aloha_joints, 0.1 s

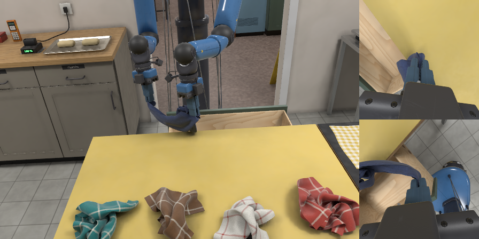R joints 1 -10 122 6 -100 33, 410 -198 907, 21 9 -97, -51 -84 -19, 3. L joints -30 25 79 -9 -100 76, 549 -17 916, 14 10 -99, 74 -67 4, 7. Torso joints 741. Base. Camera 1581 -21 1547, -84 -4 -54, 0 100 -7
[-0.525, 0.445, 1.375, -0.158, -1.745, 1.325, 0.07, 0.012, -0.171, 2.122, 0.099, -1.742, 0.576, 0.03, 0.741, 0.000, 0.000, 0.000]

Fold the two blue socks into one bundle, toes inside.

[-0.503, 0.454, 1.363, -0.136, -1.772, 1.427, 0.07, 0.010, -0.094, 2.053, 0.076, -1.769, 0.464, 0.00, 0.741, 0.000, 0.000, 0.000]
